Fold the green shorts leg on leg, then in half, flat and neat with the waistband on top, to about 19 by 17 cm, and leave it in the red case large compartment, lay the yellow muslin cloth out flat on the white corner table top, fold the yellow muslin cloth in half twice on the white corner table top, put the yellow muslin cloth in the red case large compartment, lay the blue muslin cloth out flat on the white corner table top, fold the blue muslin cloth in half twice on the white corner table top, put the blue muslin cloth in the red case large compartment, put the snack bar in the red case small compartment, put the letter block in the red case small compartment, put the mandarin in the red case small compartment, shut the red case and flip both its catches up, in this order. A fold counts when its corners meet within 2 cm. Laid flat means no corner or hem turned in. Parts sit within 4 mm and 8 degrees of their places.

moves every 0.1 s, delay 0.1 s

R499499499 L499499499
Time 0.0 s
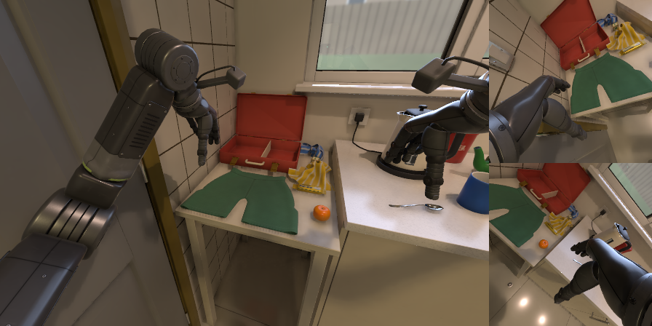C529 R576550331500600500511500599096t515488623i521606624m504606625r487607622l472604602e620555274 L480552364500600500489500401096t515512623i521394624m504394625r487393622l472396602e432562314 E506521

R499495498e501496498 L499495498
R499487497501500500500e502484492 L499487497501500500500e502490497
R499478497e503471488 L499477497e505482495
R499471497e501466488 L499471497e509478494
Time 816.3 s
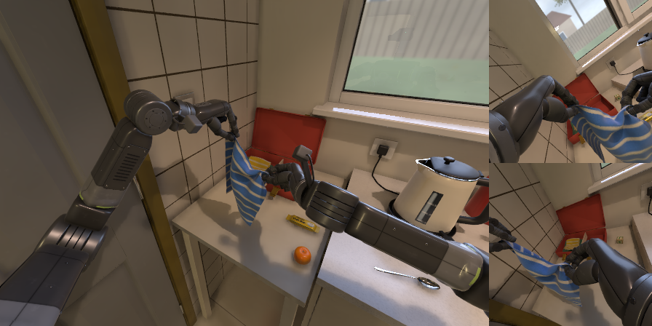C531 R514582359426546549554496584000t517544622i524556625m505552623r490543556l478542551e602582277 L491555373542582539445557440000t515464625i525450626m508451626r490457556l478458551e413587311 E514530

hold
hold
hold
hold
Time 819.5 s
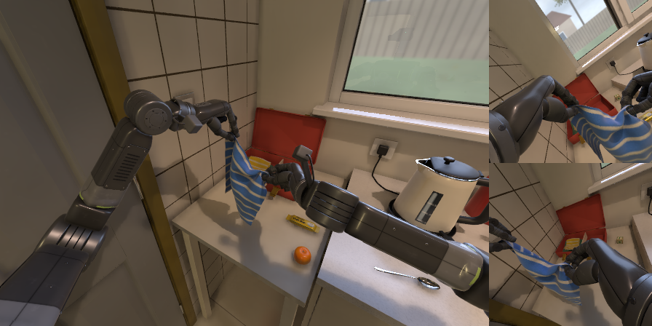C531 R514582359426546549554496584000t517544622i524556625m506552623r490543556l478542551e602582277 L491555373542582539445557440000t515464625i525450626m508451626r490457556l478458551e413587311 E514530

R499507500501500501500t499482502i500513501m501517502r500499505l501498507
R499509499501499502500t498478503i500515501m500518502r500498505l501498504
R501510498501499503500t499483502l500499502
R503510497501500503500r500500502l500500502
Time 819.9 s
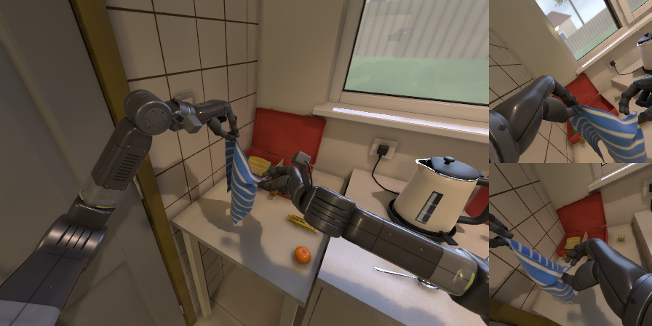C531 R513587359425544549553497585033t515523625i524571626m506571625r490541562l478540556e602585276 L491555373542582539445557440000t515464625i525450626m508451626r490457556l478458551e414587311 E514530

R505510496502500504500r500500502
R506510496502500504500r500500502
R507511496501500503500r500500502l500500501e506509491
R507510495501500503500r500500502e506508491
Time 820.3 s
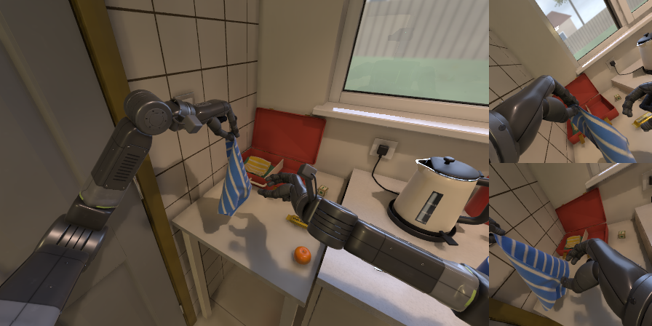C531 R515591358423539550553498585036t515521625i524572626m506572625r490541564l478540558e604590273 L491555373542582539445557440000t515464625i525450626m508451626r490457556l478458551e413587311 E514530

R507510495501500504500e506509490
R506509495502500504500r500499501l501499501
R506510495502500503500r500499501
R507510495502500503500
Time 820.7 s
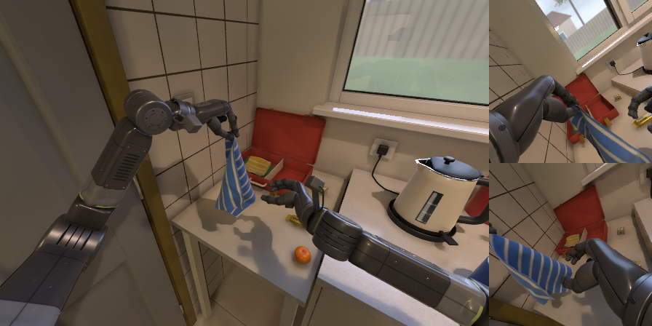C531 R517595357421535550553499585036t515521625i524572626m506572625r490540566l479539559e606594268 L491555373542582539445557440000t515464625i525450626m508451626r490457556l478458551e413587311 E514530

R507509496501500503500
R506509495501500504500
R506509495501500503500
R506509495501500503500
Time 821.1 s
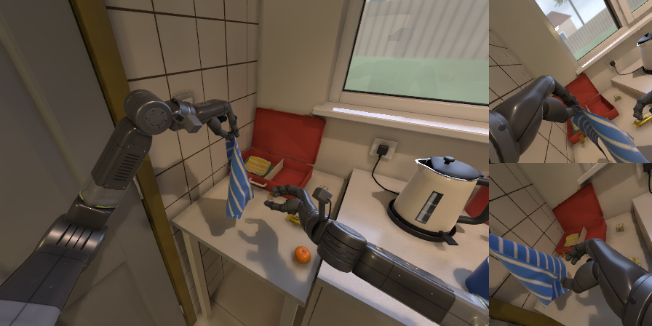C531 R520599355420531551554500584036t515521625i524572626m506572625r490540566l479539560e607599264 L491555373542582539445557440000t515464625i525450626m508451626r490457556l478458551e413587311 E514530

R506506496501500502500
R504504497501500502500
hold
hold
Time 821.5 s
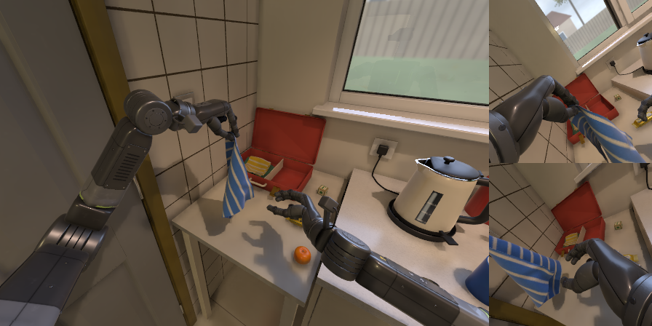C531 R521601355419528551553500585036t515521625i524572626m506572625r490540566l479539560e608601261 L491555373542582539445557440000t515464625i525450626m508451626r490457556l478458551e413587311 E514530

hold
hold
hold
hold
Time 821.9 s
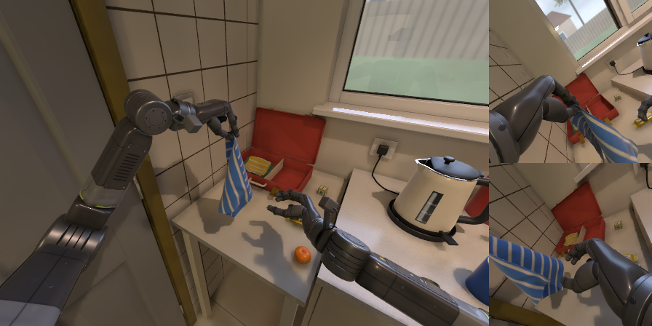C531 R521601355419528551554500584036t515521625i524572626m506572625r490540566l479539560e608601261 L491555373542582539445557440000t515464625i525450626m508451626r490457556l478458551e413587311 E514530

hold
hold
hold
hold
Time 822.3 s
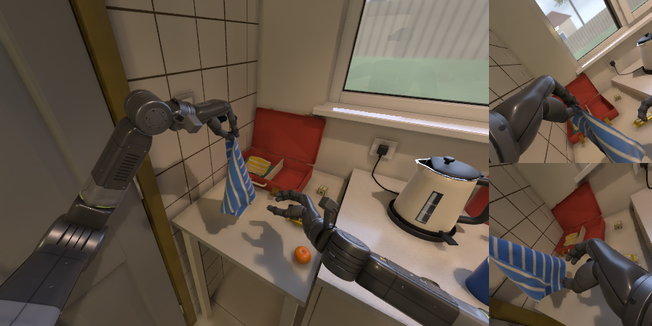C531 R521601355419528551553500584036t515521625i524572626m506572625r490540566l479539560e608601261 L491555373542582539445557440000t515464625i525450626m508451626r490457556l478458551e413587311 E514530

hold
hold
hold
hold
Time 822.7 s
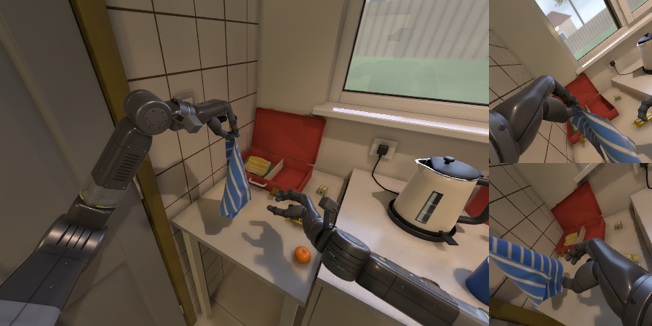C531 R521601355419528551553500584036t515521625i524572626m506572625r490540566l479539560e608601261 L491555373542582539445557440000t515464625i525450626m508451626r490457556l478458551e413587311 E514530

hold
hold
hold
hold
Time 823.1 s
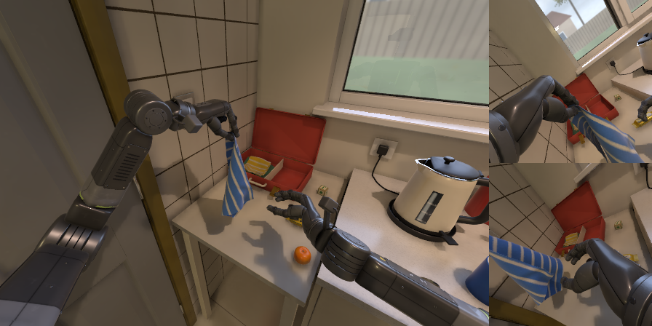C531 R521601355419528551553500584036t515521625i524572626m506572625r490540566l479539560e608601261 L491555373542582539445557440000t515464625i525450626m508451626r490457556l478458551e413587311 E514530

hold
hold
hold
hold
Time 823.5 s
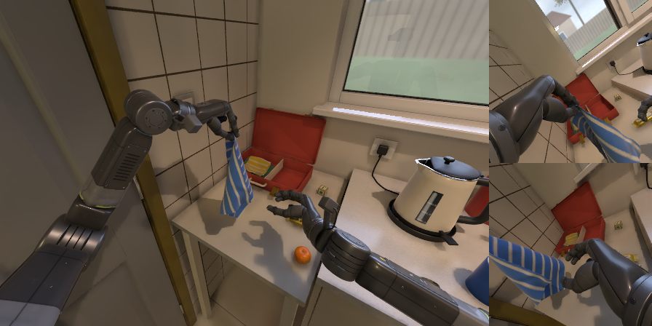C531 R521601355419528551553500584036t515521625i524572626m506572625r490540566l479539560e608601261 L491555373542582539445557440000t515464625i525450626m508451626r490457556l478458551e413587311 E514530

hold
hold
hold
hold
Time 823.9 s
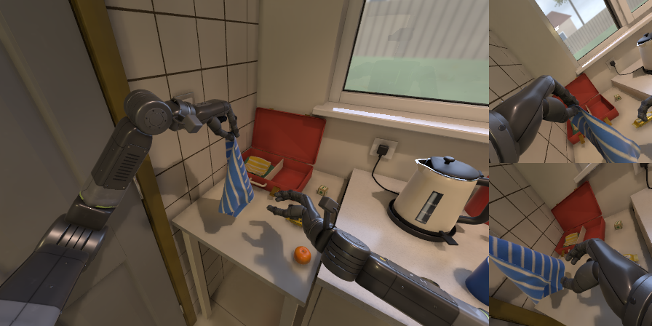C531 R521601355419528551553500584036t515521625i524572626m506572625r490540566l479539560e608601261 L491555373542582539445557440000t515464625i525450626m508451626r490457556l478458551e413587311 E514530

hold
hold
hold
hold
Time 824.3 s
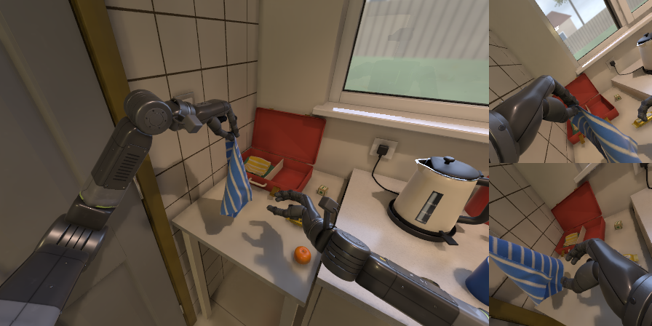C531 R521601355419528551553500584036t515521625i524572626m506572625r490540566l479539560e608601261 L491555373542582539445557440000t515464625i525450626m508451626r490457556l478458551e413587311 E514530

hold
hold
hold
hold
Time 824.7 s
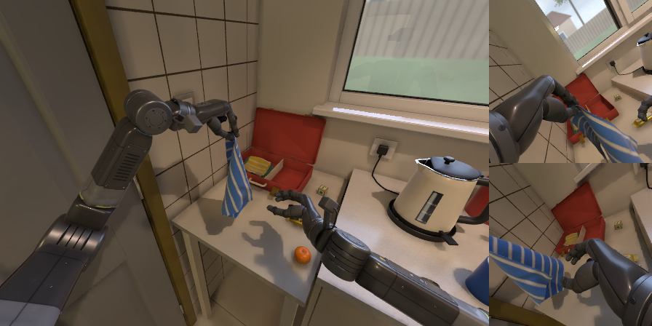C531 R521601355419528551553500584036t515521625i524572626m506572625r490540566l479539560e608601261 L491555373542582539445557440000t515464625i525450626m508451626r490457556l478458551e413587311 E514530

hold
hold
hold
hold
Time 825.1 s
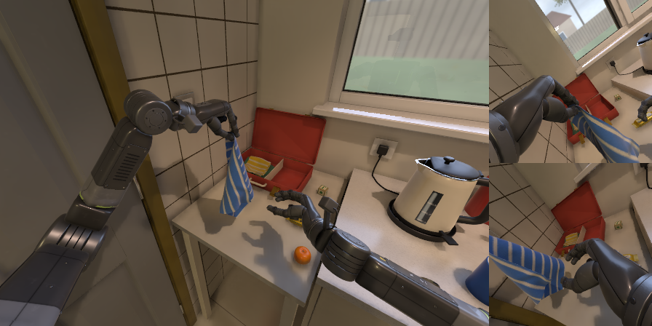C531 R521601355419528551553500584036t515521625i524572626m506572625r490540566l479539560e608601261 L491555373542582539445557440000t515464625i525450626m508451626r490457556l478458551e413587311 E514530

hold
hold
R497497499501498500500t500501500i500499500m500499500
R494495500501495500500
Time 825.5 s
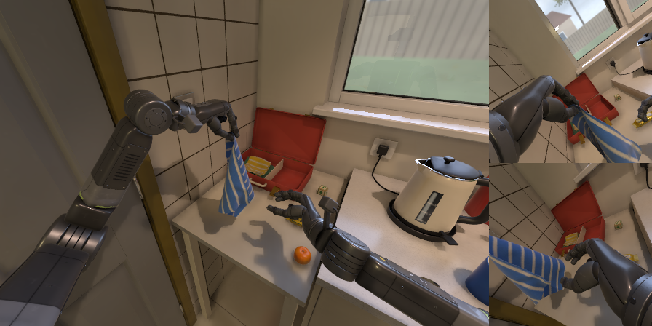C531 R521600355418528550552500585035t515522625i524571626m506572625r490540566l479539560e608601261 L491555373542582539445557440000t515464625i525450626m508451626r490457556l478458551e413587311 E514530

R489494502500491500500
R485493504500488500500e503481513
R483493504500487500500e502479514
R484495503500487500500e500479514
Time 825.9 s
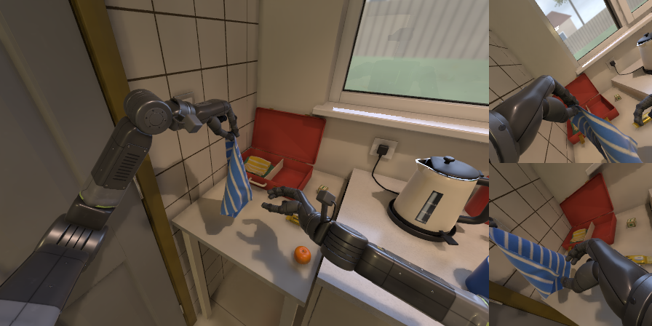C531 R515599356412528538540500592034t515522625i524571626m506571625r490540566l479539560e608595266 L491555373542582539445557440000t515464625i525450626m508451626r490457556l478458551e413587311 E514530

R484496503500487500500e498479514
R484498503501488500500e497480514
R484499503501490500500e494484514
R483501503500493500500
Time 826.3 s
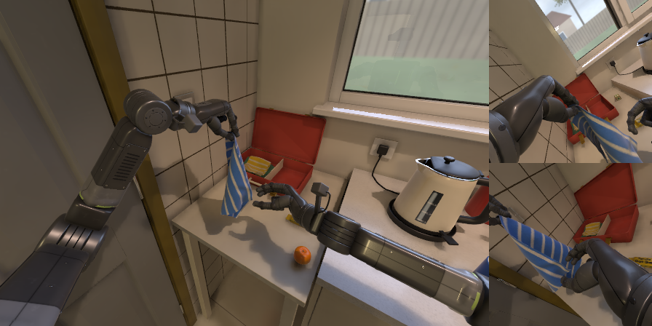C531 R508598357407527523524499597034t515522625i524571626m506571625r490540566l479539560e607588271 L491555373542582539445557440000t515464625i525450626m508451626r490457556l478458551e413587311 E514530

R483502502500494500500
R484504502500495500500
R487504501500496500500
R491504501500497500500
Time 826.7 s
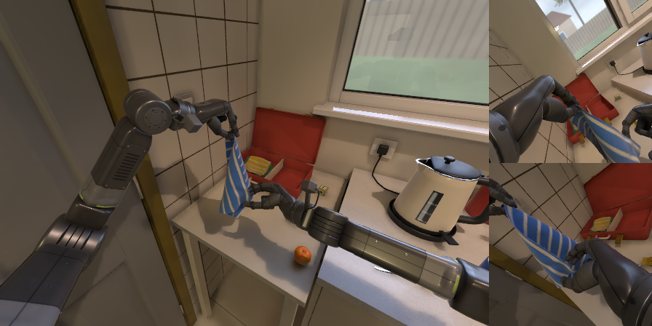C531 R501600358405527516517499599034t515522625i524571626m506571625r490540566l479539560e603586275 L491555373542582539445557440000t515464625i525450626m508451626r490457556l478458551e414587311 E514530

hold
hold
R500499498
hold
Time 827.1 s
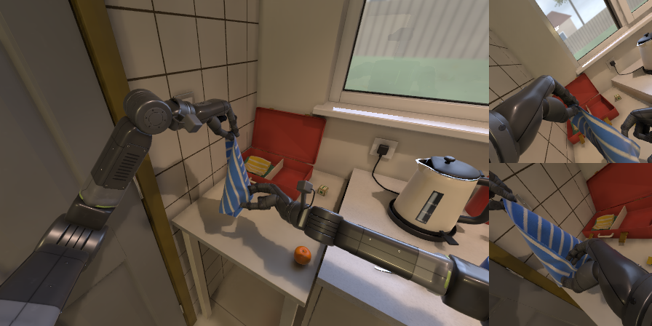C531 R500600358405527515515499599034t515522625i524571626m506571625r490540566l479539560e602586276 L491555373542582539445557440000t515464625i525450626m508451626r490457556l478458551e414587311 E514530

hold
hold
hold
hold
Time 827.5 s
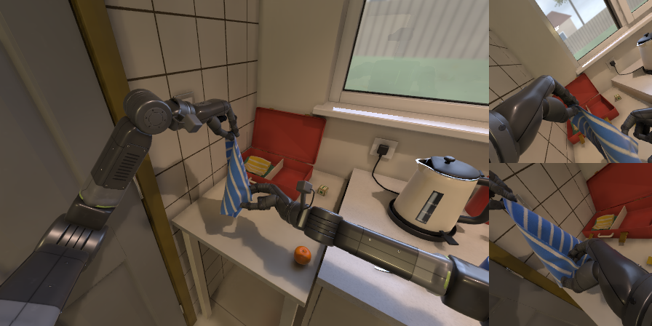C531 R500600358405527515515499599034t515522625i524571626m506571625r490540566l479539560e602586276 L491555373542582539445557440000t515464625i525450626m508451626r490457556l478458551e413587311 E514530

hold
hold
hold
hold
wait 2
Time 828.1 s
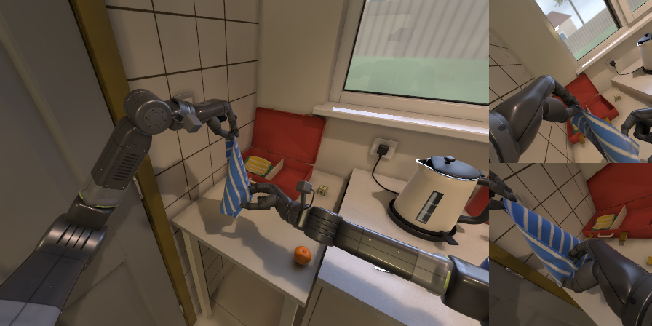C531 R500600358405527515515499599034t515522625i524571626m506571625r490540566l479539560e602586276 L491555373542582539445557440000t515464625i525450626m508451626r490457556l478458551e413587311 E514530

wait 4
Rt500504500i500495500m500497500
Rt500506500i500494500m500495500
R500499499i500494500m500495500
Rt500505500i500494500m500495500
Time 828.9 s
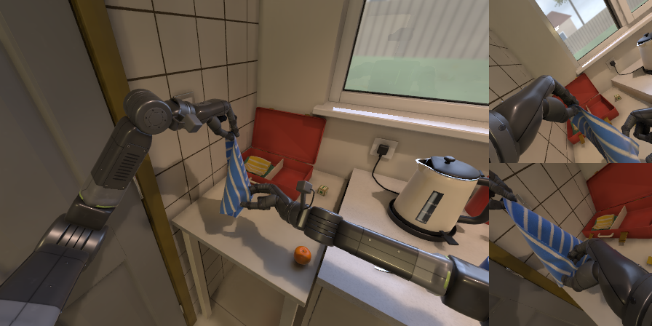C531 R500600358405527515515499599024t515527625i524565626m506567625r490540566l479539560e602586276 L491555373542582539445557440000t515464625i525450626m508451626r490457556l478458551e414587311 E514530

Rt500505500i500494500m500495500
Rt500505500i500493500m500495500
Rt500505500i500493500m500495500
Rt500505500i500493500m500495500
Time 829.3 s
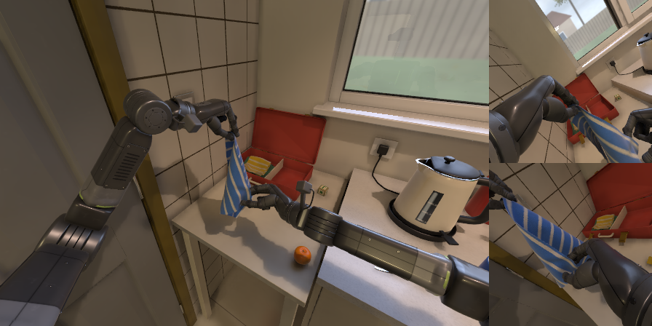C531 R500600358405527515515499599011t515533625i524557626m506560625r490540566l479539560e602586276 L491555373542582539445557440000t515464625i525450626m508451626r490457556l478458551e414587311 E514530

Rt500505500i500493499m500495500
Rt500505500i500493499m500495500
Rt500505500i500494499m500495500
Rt500506500m500495500
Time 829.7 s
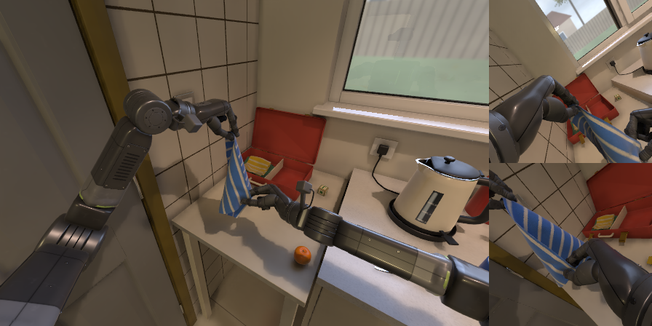C531 R500600358405527515515499599000t515538625i525550626m506554626r490540566l479539560e602586276 L491555373542582539445557440000t515464625i525450626m508451626r490457556l478458551e414587311 E514530

Rt500508499m500494500
Rt500508499m500494499
Rt500507498i498497499m500497498
Rt501515495i497493498m499494496r500500498l500500498
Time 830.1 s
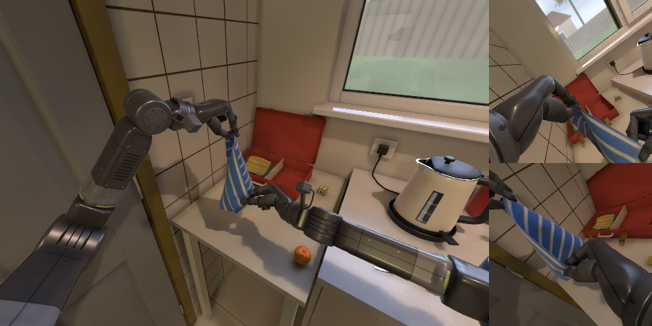C531 R500600358405527515515499599000t515540626i525550626m507552627r490540566l479539560e602586276 L491555373542582539445557440000t515464625i525450626m508451626r490457556l478458551e413587311 E514530

Rt502521492i496490496m499490494r500500497
Rt502522492i496489496r500500497l501500497
Rr500500497
Rr500500497l501501497
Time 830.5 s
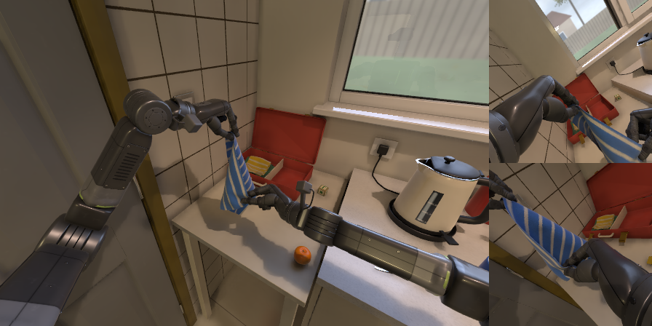C531 R500600358405527515515499599000t514541625i524549625m507551626r490540563l479539556e602586276 L491555373542582539445557440000t515464625i525451626m508451626r490457556l478458551e414587311 E514530

Rr500500497
Rr500500497l500500498
Rr500500497l500500498
Rl500500498
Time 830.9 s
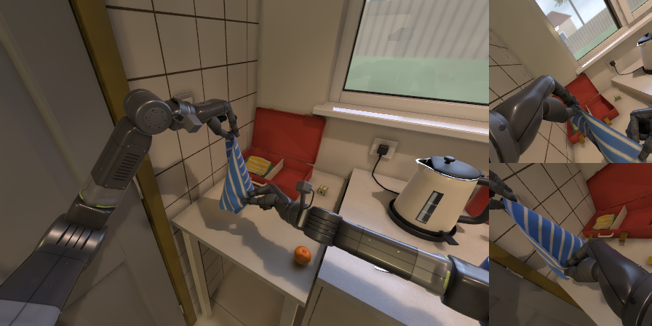C531 R500600358405527515515499599000t514541626i524549625m507551626r490540559l479540553e602586276 L491555373542582539445557440000t515464625i525451626m508451626r490457556l478458551e414587311 E514530

Rr500501498l500501498
hold
Rl500501499
Rr499501499l500501499
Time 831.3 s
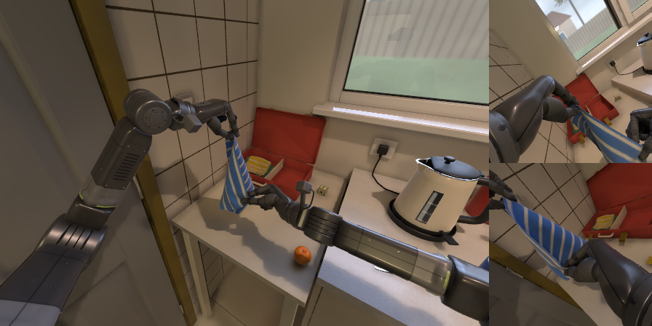C531 R500600358405527515515499599000t514541626i524549625m507551626r491541557l479541551e602586276 L491555373542582539445557440000t515464625i525451626m508451626r490457556l478458551e414587311 E514530

hold
Rr499501499
Rr500502499
hold
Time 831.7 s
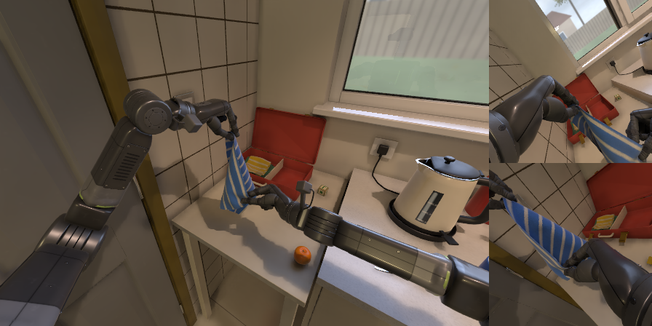C531 R500600358405527515515499599000t514541626i524549625m507551626r490543556l478541551e602586276 L491555373542582539445557440000t515464625i525451626m508451626r490457556l478458551e414587311 E514530

hold
R502498497500500498500 L498500499
R503496495500501495500 L494503499499500501500
R505494493500501492500 L489505499498499501500
R505494491499501490500 L486507499497499501500
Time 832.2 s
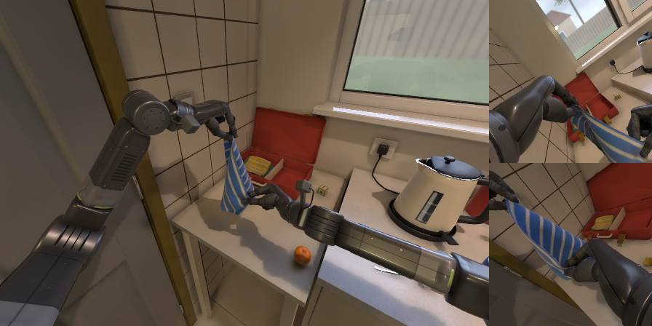C531 R501600357407533516516499599000t514541626i524549625m507551626r490543556l478541551e603582276 L489556373542583538444556439000t515464625i525450626m508451626r490457556l478458551e412588310 E514530

R505494490499502488500 L484509499496499501500
R504494489499502487500 L484511499496499502500
R504494489499502487500e503471504 L484511499496499502500
R504495489499502487500e501471504 L484512498496498502500
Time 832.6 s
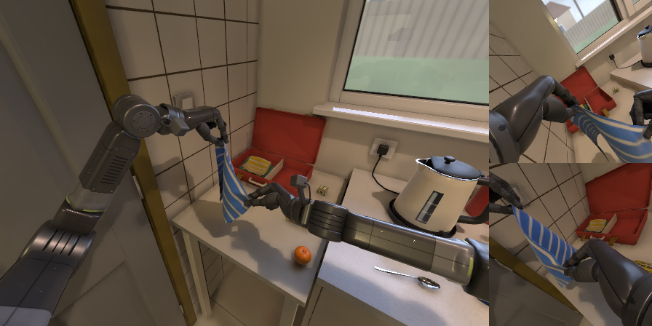C531 R503598353414548518519497598000t514541626i524549625m507550626r490543556l478541551e605572278 L482561373539585534444552435000t515464625i525450626m508451626r490457556l478458551e407588307 E514530

R502496489500502487500e498473505 L484513498496498501500
R500496489500501487500e496476505 L485513497496499501500
R499497489499502488500e494478506 L485515496496498502500
R498497489498503488500 L485514496495497502500
